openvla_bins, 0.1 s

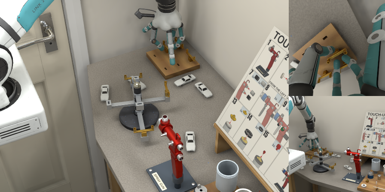R 81 -178 1689, 4 75 66, 91 -30 29, 26, tips 0 -21 146, 110 -36 132, 12 17 147, -13 17 147, -113 -37 129. Base. Camera 1030, -4 -75 -66

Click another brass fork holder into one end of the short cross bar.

128 130 130 128 128 128 42 128 128 128 128 128 128 128 128 128 128 128 128 128 128 128 128 128 128
